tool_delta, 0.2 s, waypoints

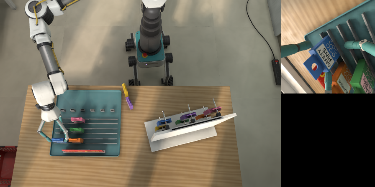R -412 1081 107, 0 83 -56, 87 28 41, 74, tips 0 -43 199, 37 22 199, -38 22 200. Base. Camera 1139, 0 95 30, 100 0 0

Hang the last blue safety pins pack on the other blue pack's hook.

R500500500500500500482t500508500i494496500m507496499 B500500500
